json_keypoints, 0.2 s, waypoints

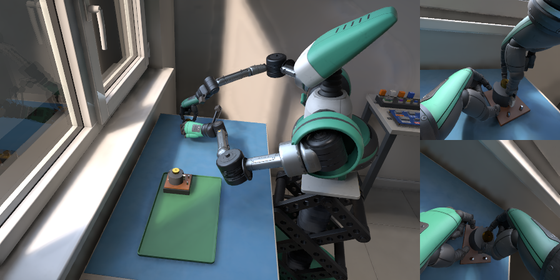R 620 -216 57, 0 -2 -100, 100 7 0, 16, tips 15 25 124, 15 68 125, 7 43 67, -10 42 57, -22 41 52. L 604 -181 25, 41 -60 -69, -91 -33 -25, 24, tips 17 -20 124, 15 -74 126, 6 -44 74, -10 -40 66, -21 -39 60. Base. Camera 195 963 835, 21 -79 -58, -96 -29 4
{"right": {"points": [619.9, -213.6, 176.8, 602.2, -216.9, 56.8, 637.8, -214.6, 56.8], "thumb": [15.5, 24.9, 124.0], "index": [15.2, 67.8, 125.0], "middle": [6.9, 43.4, 66.6], "ring": [-10.0, 42.2, 57.4], "little": [-22.2, 41.0, 51.8]}, "left": {"points": [555.2, -108.2, 107.6, 583.9, -187.9, 19.8, 624.0, -173.5, 30.8], "thumb": [16.7, -19.8, 124.3], "index": [15.3, -74.1, 125.5], "middle": [6.5, -43.6, 74.0], "ring": [-9.9, -40.2, 66.2], "little": [-21.0, -38.8, 59.6]}, "base": [0.0, 0.0, 0.000]}

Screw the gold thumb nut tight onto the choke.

{"right": {"points": [623.0, -215.6, 175.9, 606.7, -224.7, 55.9, 640.2, -208.4, 55.9], "thumb": [15.5, 24.7, 124.5], "index": [15.2, 69.1, 125.0], "middle": [6.4, 43.9, 70.6], "ring": [-10.1, 41.2, 61.6], "little": [-21.1, 40.0, 55.2]}, "left": {"points": [554.9, -109.7, 97.1, 577.1, -190.4, 6.3, 630.6, -171.3, 21.3], "thumb": [1.8, -5.5, 123.3], "middle": [6.5, -43.9, 73.7], "ring": [-10.0, -40.2, 65.3], "little": [-20.7, -38.7, 59.6]}, "base": [0.0, -0.1, 0.000]}
